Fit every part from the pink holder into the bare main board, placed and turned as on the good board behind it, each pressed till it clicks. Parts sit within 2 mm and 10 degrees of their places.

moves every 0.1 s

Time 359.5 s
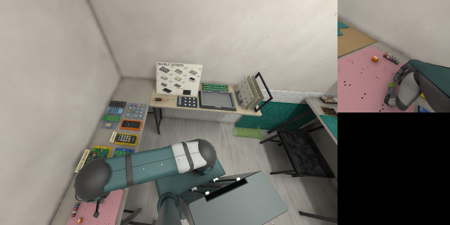C557 R391717232499596472401502511011t517528606i517566608m506543574e455586256

R500504500
hold
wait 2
Rt500505500i500495500
hold
Ri501495500
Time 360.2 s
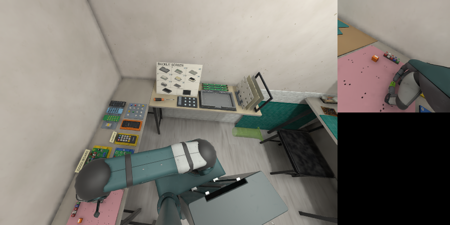C557 R391717232499596472401502511008t517530607i518564608m506543574e454587256

Ri501495500
R500500500t500501500i501495500
Rt500497500i500495500
Rt500499499i500499499
Rt500501498i500499498m500500498
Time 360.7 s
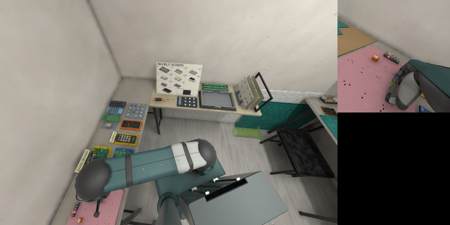C557 R391717232499596472401502511004t517531607i518558609m506543574e454587256

Rt500503499i500498498m500500497
Rm500500497
Rm500500497
R500499500m500500497
R500498500
